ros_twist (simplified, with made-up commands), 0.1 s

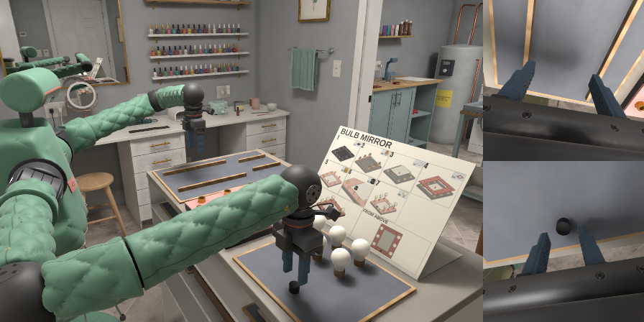R 639 -728 57, 0 0 -100, 18 -98 0, 40. L 610 8 133, 0 0 -100, 18 -98 0, 78. Base. Camera 308 -1269 552, 34 87 -35, 93 -37 -2

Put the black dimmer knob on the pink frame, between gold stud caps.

right_twist: {linear: {x: 0.005, y: 0.003, z: -0.096}, angular: {x: 0.00, y: 0.00, z: 0.00}}
right_gripper: {position: 0.040}
left_twist: {linear: {x: 0.000, y: 0.000, z: 0.000}, angular: {x: 0.00, y: 0.00, z: 0.00}}
left_gripper: {position: 0.078}
cmd_vel: {linear: {x: 0.000, y: 0.000}, angular: {z: 0.00}}
